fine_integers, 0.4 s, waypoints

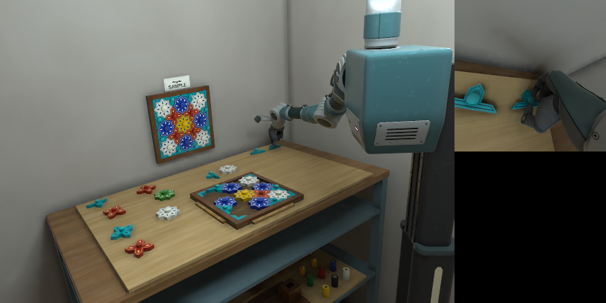R 302 -821 23, 0 0 -100, 18 -98 0, 8, tips 18 30 106, 18 63 107, 6 43 73, -10 40 65, -21 39 59. Base. Camera 292 830 580, 14 -93 -33, -99 -12 -8
30176,-82098,2279,-31267,-2888,-49,779,1765,3049,10559,1783,6340,10665,643,4315,7339,-1008,4042,6546,-2118,3905,5891,0,0,0

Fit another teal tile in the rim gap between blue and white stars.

30174,-82154,2128,-31279,-2910,-58,93,1764,3533,10383,1884,5776,10505,645,4331,7083,-1001,3991,6236,-2103,3923,5665,12,-2,0
